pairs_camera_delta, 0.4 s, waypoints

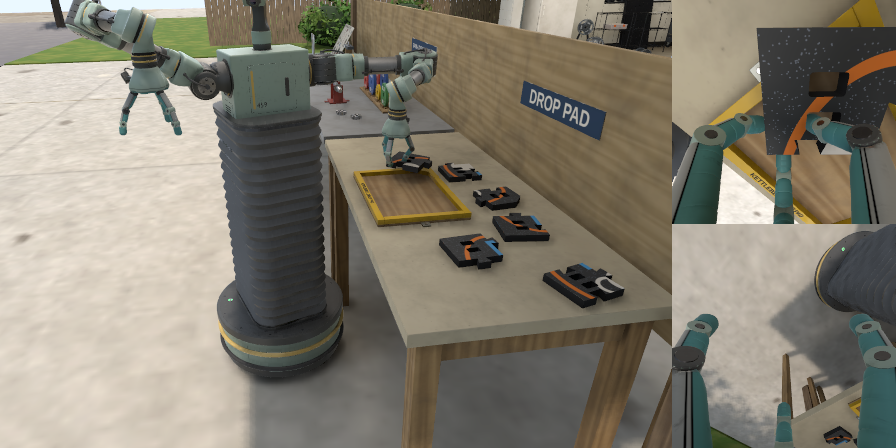R -467 -256 1279, 2 89 45, 89 -21 39, 142, tips 0 -82 147, 71 41 147, -71 41 147. L 201 -220 1698, -1 88 48, 100 0 2, 42, tips 0 31 147, 25 -15 146, -23 -14 146. Base. Camera 1498, -2 -89 -45

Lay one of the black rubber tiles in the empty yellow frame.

R: position x=-1 y=+1 z=+0 rotation rx=+0.0 ry=+0.0 rz=-0.1 | L: position x=-78 y=+41 z=-52 rotation rx=-0.9 ry=-27.5 rz=-14.5 grip=-15 thumb thumb_x=+0 thumb_y=-15 thumb_z=-6 index index_x=-12 index_y=+9 index_z=-5 middle middle_x=+10 middle_y=+9 middle_z=-5 | base forward=+0 left=+0 turn_left=+0.0
